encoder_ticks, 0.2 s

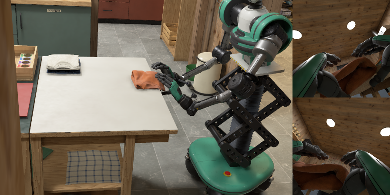R joints 4 12 -21 81 0 48 17, 517 -66 7, 85 51 -12, 15 -1 99, 89, tips 15 -5 124, 21 99 125, 4 98 126, -13 99 122, -28 96 107. L joints 49 28 -99 72 77 76 -18, 521 6 -7, 81 -58 -11, -14 -1 -99, 96, tips 15 13 123, 21 -106 124, 4 -106 125, -13 -106 122, -28 -104 102. Torso joints 226. Base. Camera 1063 1776 855, -23 -86 -46, -97 22 9
2088,2189,1809,2971,2048,2597,2236,89,15,-5,124,21,99,125,4,98,126,-13,99,122,-28,96,107,2611,2367,917,2864,2923,2910,1847,96,15,13,123,21,-106,124,4,-106,125,-13,-106,122,-28,-104,102,226,0,0,2048

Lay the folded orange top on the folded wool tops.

2095,2185,1808,2966,2048,2596,2235,88,15,-5,124,21,98,126,4,97,126,-13,99,122,-28,99,105,2614,2359,921,2855,2925,2904,1849,96,16,12,122,21,-105,124,4,-106,125,-13,-106,122,-28,-105,102,226,0,0,2048
